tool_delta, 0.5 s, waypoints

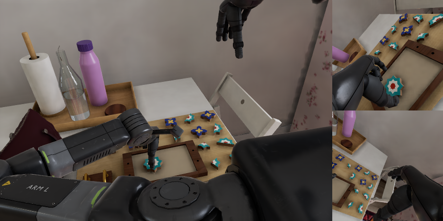R 139 212 570, 0 100 0, -15 0 99, 96, tips 15 -12 123, 21 106 124, 4 106 125, -13 107 122, -28 104 102. L -70 555 556, 1 100 0, -11 0 -99, 47, tips 15 -3 124, 15 -87 122, 6 -44 74, -9 -40 66, -21 -39 59. Base. Camera 621, -3 57 82, 100 6 0

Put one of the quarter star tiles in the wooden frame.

R500499500500500500500 L549468507500500475474t502481483i502513486m500500499r500500500l501499500 B500500500
